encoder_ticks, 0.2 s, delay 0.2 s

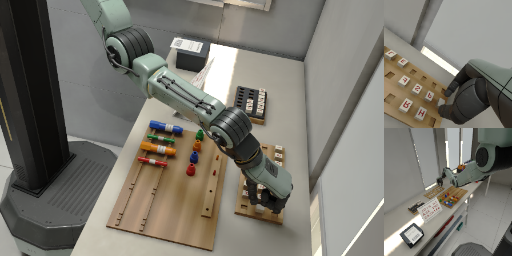R joints 24 46 48 20 -63 -35, 803 -231 52, 0 0 -100, 99 13 0, 10, tips 19 36 149, 21 76 150, 8 52 89, -13 48 79. Torso joints 638. Base. Camera 767 -869 805, -20 72 -67, 93 36 11
2318,2567,2598,2280,1334,1647,10,19,36,149,21,76,150,8,52,89,-13,48,79,638,0,0,2048

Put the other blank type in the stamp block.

2317,2564,2603,2281,1332,1642,9,19,36,149,21,75,150,8,53,89,-13,49,79,638,0,0,2048
